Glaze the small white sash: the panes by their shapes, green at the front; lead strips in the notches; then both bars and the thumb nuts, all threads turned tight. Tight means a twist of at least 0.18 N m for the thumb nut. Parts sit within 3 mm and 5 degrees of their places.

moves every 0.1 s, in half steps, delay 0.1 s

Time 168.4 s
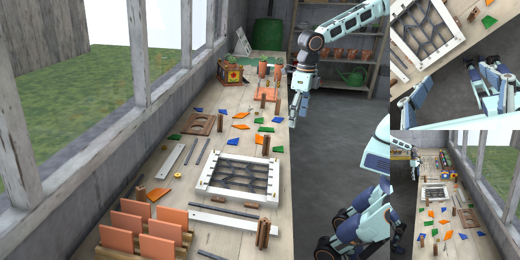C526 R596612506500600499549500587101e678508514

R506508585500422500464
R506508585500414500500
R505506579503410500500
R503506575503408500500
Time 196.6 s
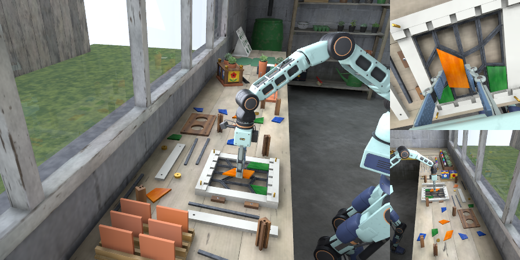C526 R546663494500600500525500597051e620547509

R502526501
R502522501
R500514500
R500506500
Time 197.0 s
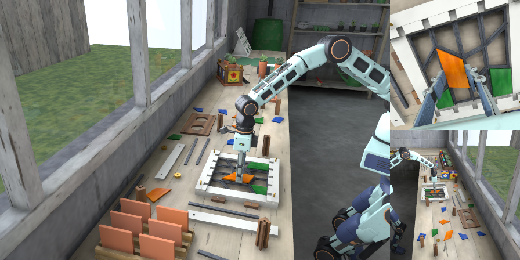C526 R546667494500600500525500597051e619549509

hold
hold
R500500500500500500514
hold
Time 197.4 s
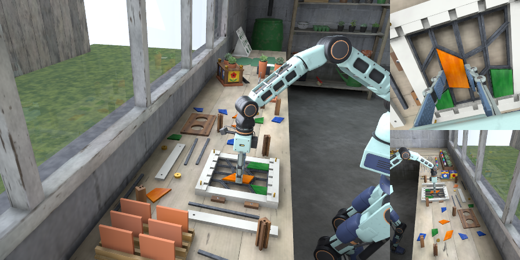C526 R546668494500600500525500597052e619549509

hold
hold
R500498500
R500490500
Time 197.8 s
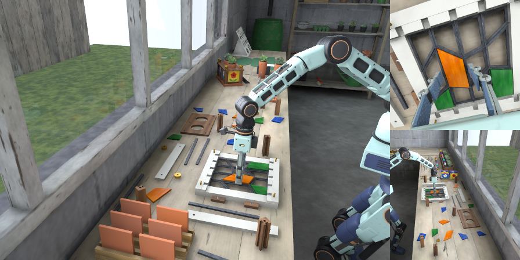C526 R546667494500600500525500597065e619549509

R500476503
R507440514500498500500
R516408528500496500500
R528404557500492500500
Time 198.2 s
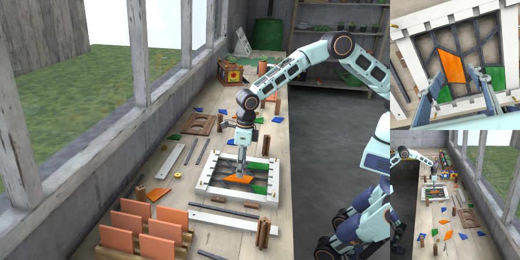C526 R548655497500600500524500597065e624542511

R541422583500488500500
R548436599501484498500
R550440603501480498500
R550444600500478497500
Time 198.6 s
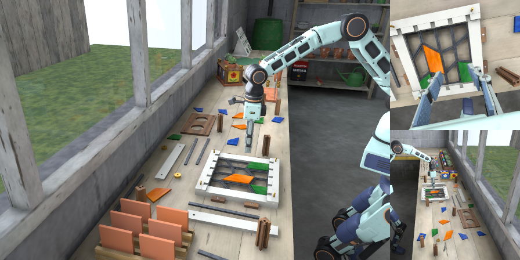C526 R557640516499600500512500599065e637529520

R551446601500476497500
R552446604501476498500
R552446604501474498500
R552456607501472498500
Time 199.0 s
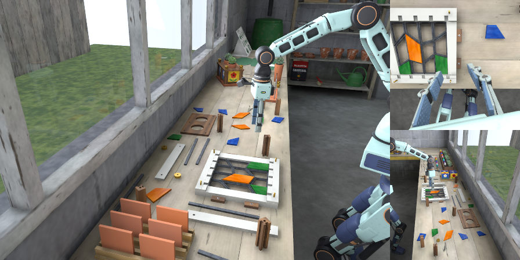C526 R568628539499600500494500600065e649522528

R552472610501470498500
R555486612500468497500
R557492614501466498500
R555496612501466498500e531500544
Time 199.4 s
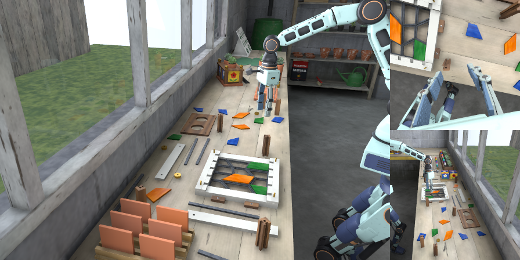C526 R580623563500600500470500596065e658520536

R554496614501466498500
R554496617501466498500
R557496614500466500500
R557496614500468500500
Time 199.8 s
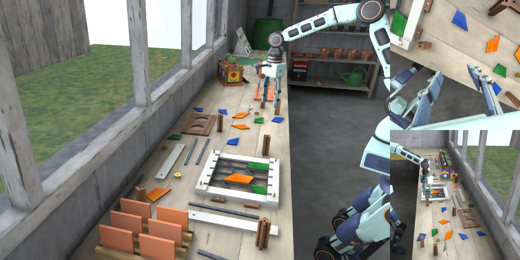C526 R592622588500600499447500585065e664521546

R557496614501468498500
R555496615503470500500
R554496614503470500500
R555498612501472498500
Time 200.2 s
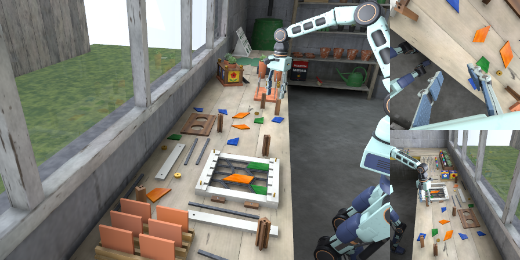C526 R605622613500600500429500570065e668526557

R555502612500474500500
R555508615502478501500
R554518611503480500500
R543552592503484500500
